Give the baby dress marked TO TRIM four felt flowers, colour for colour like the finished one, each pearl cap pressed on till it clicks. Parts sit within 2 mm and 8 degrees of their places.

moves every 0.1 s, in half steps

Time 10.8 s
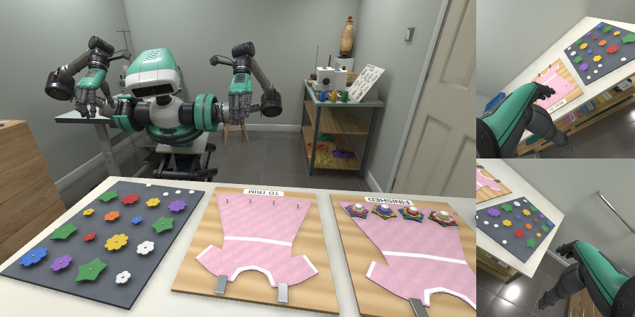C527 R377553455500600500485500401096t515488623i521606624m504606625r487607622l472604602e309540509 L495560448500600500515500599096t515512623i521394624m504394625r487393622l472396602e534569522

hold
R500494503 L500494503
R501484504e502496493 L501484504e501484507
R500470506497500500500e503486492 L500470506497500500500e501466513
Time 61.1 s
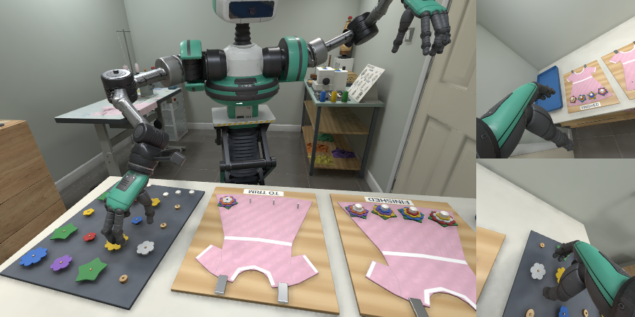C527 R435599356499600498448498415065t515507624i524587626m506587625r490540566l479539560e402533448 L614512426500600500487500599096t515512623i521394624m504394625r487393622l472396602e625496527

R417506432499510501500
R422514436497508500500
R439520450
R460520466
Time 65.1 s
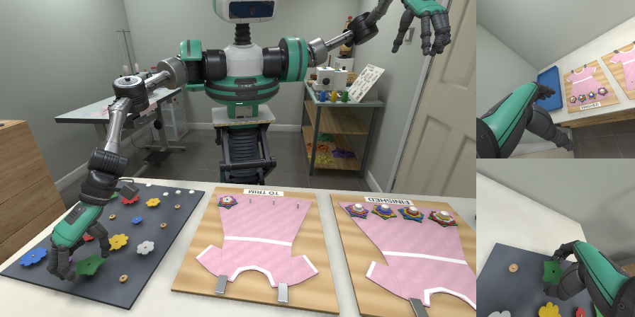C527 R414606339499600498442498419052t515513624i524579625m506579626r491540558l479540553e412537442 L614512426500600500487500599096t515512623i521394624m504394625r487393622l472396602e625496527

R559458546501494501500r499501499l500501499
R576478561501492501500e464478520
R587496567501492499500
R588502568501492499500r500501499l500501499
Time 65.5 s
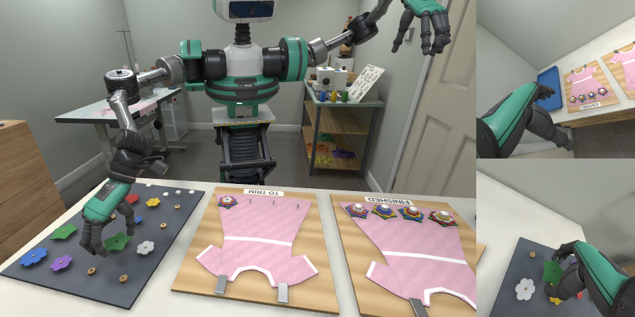C527 R427600348498600498446497416052t515513624i524579625m506579626r490541557l479541552e405532446 L614512426500600500487500599096t515512623i521394624m504394625r487393622l472396602e625496527

R590504567501492499500
R590504567501490499500
R591504568503490500500
R590504570503490500500
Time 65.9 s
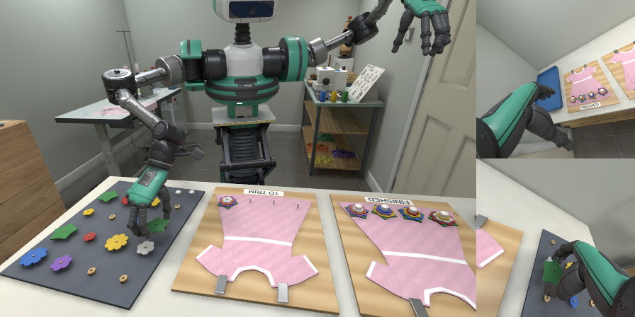C527 R445600361499600497451497413052t515513624i524579625m506579626r490542556l478542551e403533447 L614512426500600500487500599096t515512623i521394624m504394625r487393622l472396602e625496527

R591504568501492499500
R588502568500492500500
R590502567500492500500
R587502567500490500500
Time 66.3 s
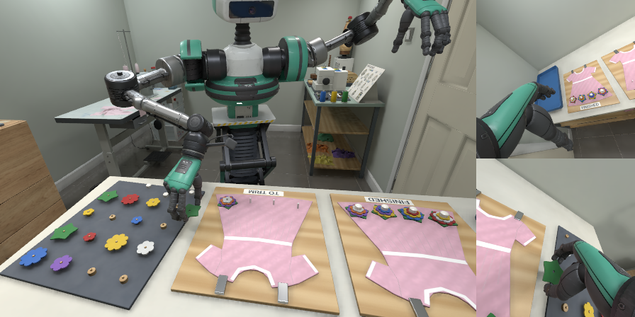C527 R463601375499600497456497410052t515513624i524579625m506579626r490542556l478542551e406534445 L614512426500600500487500599096t515512623i521394624m504394625r487393622l472396602e625496527

R588504565503490500500
R587502567503492500500e540502476
R588502565501492499500
R585502565500492500500
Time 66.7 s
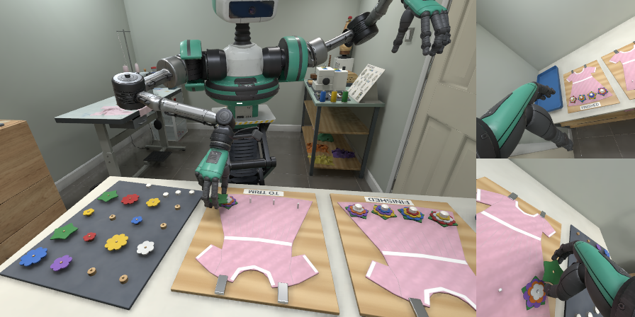C527 R483601389499600498462498407052t515513624i524579625m506579626r490542556l478542551e414535441 L614512426500600500487500599096t515512623i521394624m504394625r487393622l472396602e625496527

R576502558500492500500
R558500544500494500500
R536500527
R515500513503498500500
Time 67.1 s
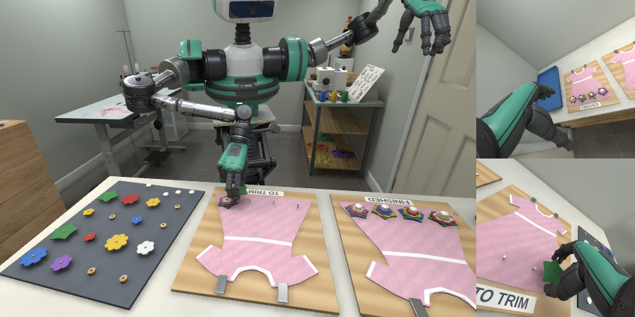C527 R496601399499600497466497406052t515513624i524579625m506579626r490542556l478542551e422537437 L615512426500600500487500599096t515512623i521394624m504394625r487393622l472396602e625496527

R503500503
hold
hold
hold
hold
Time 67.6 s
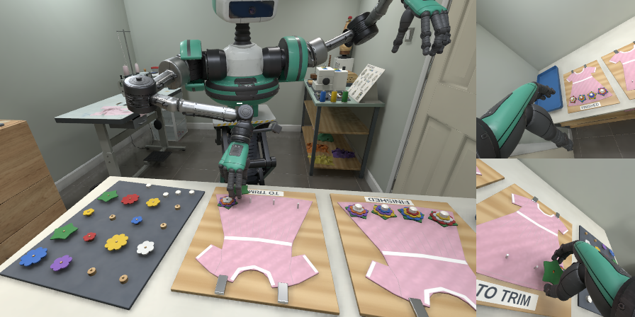C527 R496602399499600499467499406052t515513624i524579625m506579626r490542556l478542551e422537437 L614512426500600500487500599096t515512623i521394624m504394625r487393622l472396602e625496527

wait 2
R517506495
R536514491
R546520490
R540518490
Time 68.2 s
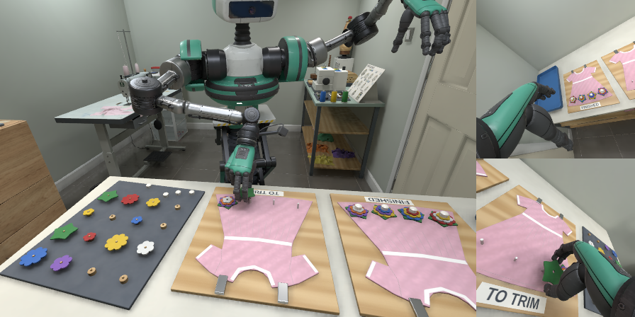C527 R501603398499600499467499406052t515513624i524579625m506579626r490542556l478542551e428538436 L614512426500600500487500599096t515512623i521394624m504394625r487393622l472396602e625496527

R523514492
R506508495
R496506498499500499500
R496506498
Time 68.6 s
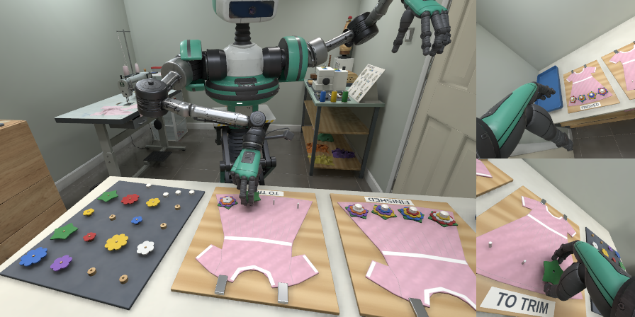C527 R505606396499600498467498406052t515513624i524579625m506579626r490542556l478542551e431540435 L614512426500600500487500599096t515512623i521394624m504394625r487393622l472396602e625496527

R497508500
R500506500
hold
hold
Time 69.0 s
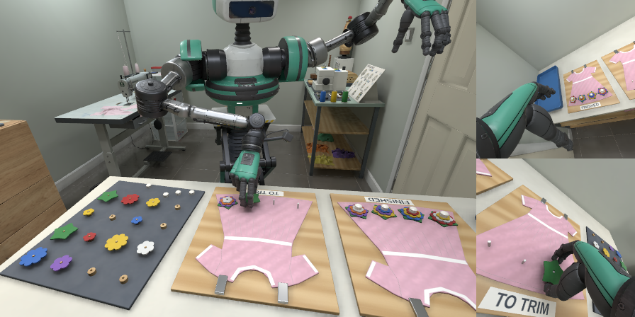C527 R504607396500600498467498406052t515513624i524579625m506579626r490542556l478542551e431540435 L614512426500600500487500599096t515512623i521394624m504394625r487393622l472396602e625496527

hold
R500506500
R500514500t500509500i499496500m500495499r500501500
Rt500503500i500499500m500498500
Rt500499500i500501500m500501500r500499500
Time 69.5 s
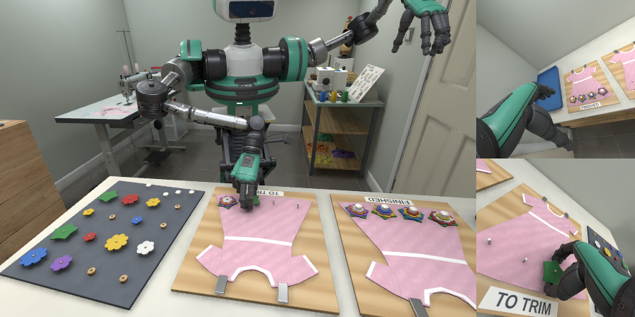C527 R504609396500600498467498406052t514512625i524579625m506580626r490543556l478542551e431541435 L614512426500600500487500599096t515512623i521394624m504394625r487393622l472396602e625496527

Ri500501500m500501500r500499500
Rt500498500i500502500m500502500
Rt500498500i500503500m500503500
Rt500494500i500506500m500507500r500500501l500499501
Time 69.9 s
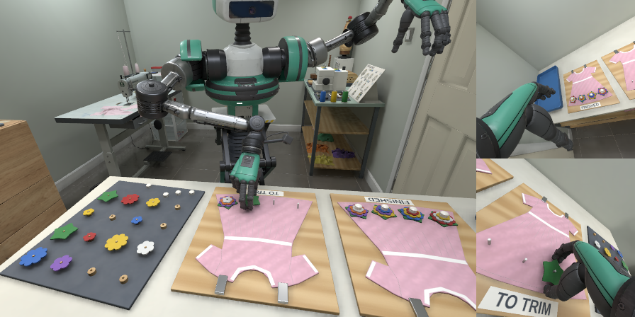C527 R504609396500600498467498406057t514510624i524582625m506582626r490542556l478542551e431541435 L614512426500600500487500599096t515512623i521394624m504394625r487393622l472396602e625496527

Rt501493500i500506500m500507500r500498503
Rm500504500r500499506l500498505
Rt501498500i499502500l500499504
Rt500501500r500500503l501498504
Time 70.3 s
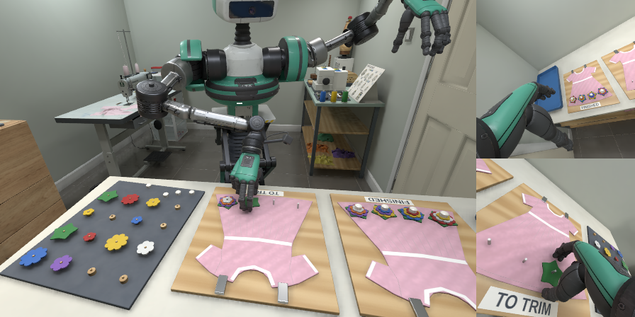C527 R504609396500600498467498406068t515504624i524587625m506588626r490540561l478540555e431541435 L614512426500600500487500599096t515512623i521394624m504394625r487393622l472396602e625496527

Rt500502500m500500499r500500502l501499504
Rr500500502
hold
Rr500500502l500500501
Rr500500502
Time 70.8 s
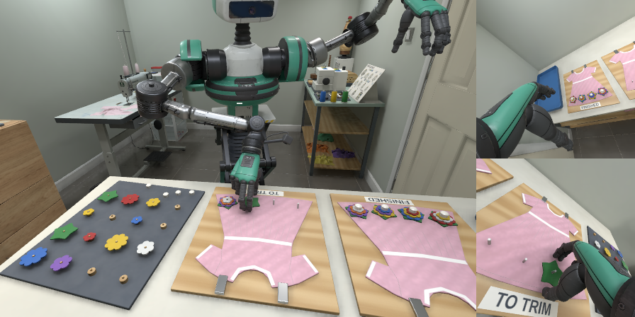C527 R504609396500600498467498406067t515506624i523587625m506587625r490540564l479539559e431541435 L614512426500600500487500599096t515512623i521394624m504394625r487393622l472396602e625496527

R500490500m500500501l500500501
R499470501
R483454494t500505500i500495500m500495500
R454450480m500495500
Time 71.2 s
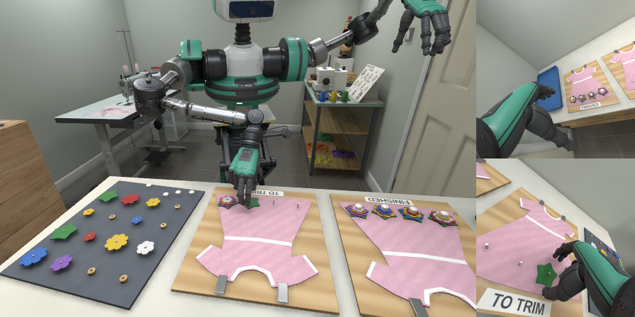C527 R502603395500600498467498406062t515508624i523585625m506585625r490540566l479539560e429539435 L615512426500600500487500599096t515512623i521394624m504394625r487393622l472396602e625496527

R425462466
R405480460t500504500
R397494457t499501500
R395500455t500503500i500498500m500498500
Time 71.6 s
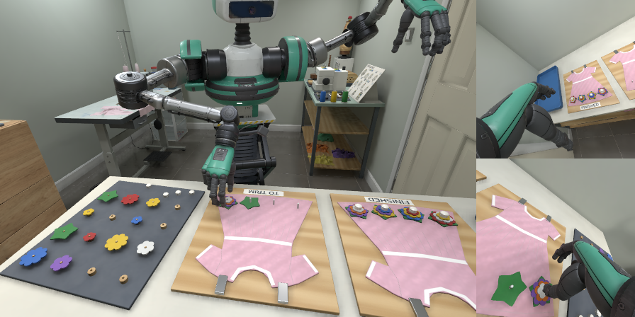C527 R486599388500600498467498406056t515512624i523583625m506583625r490540566l479539560e415534440 L614512426500600500487500599096t515512623i521394624m504394625r487393622l472396602e625496527

R397500454t499500500i500499500m500499500
R397500454499500501500
R395498455t500499500i500501500m500501500
R395498455
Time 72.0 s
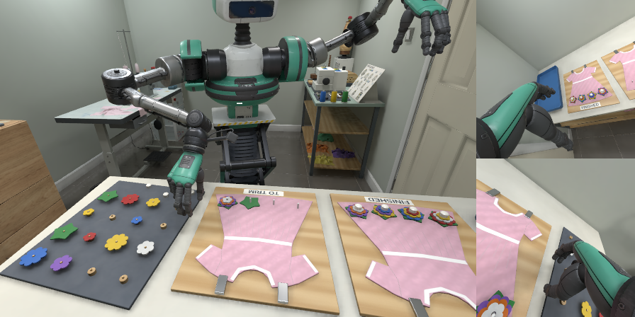C527 R462599378499600498467498406055t515512624i523582625m506582625r490540566l479539560e402532448 L614512426500600500487500599096t515512623i521394624m504394625r487393622l472396602e625496527

R396498452
R397500454
R397500454
R395500455
